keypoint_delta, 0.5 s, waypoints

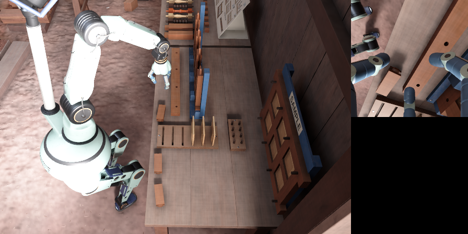R -65 1171 1078, 2 100 1, 100 -2 -8, 63, tips 0 -39 147, 34 20 147, -34 20 146. Base. Camera 1289, 0 81 59, 100 0 0

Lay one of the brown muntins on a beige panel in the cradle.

R500500501505500499496501500t500500500i501500500m500500500 B416445500
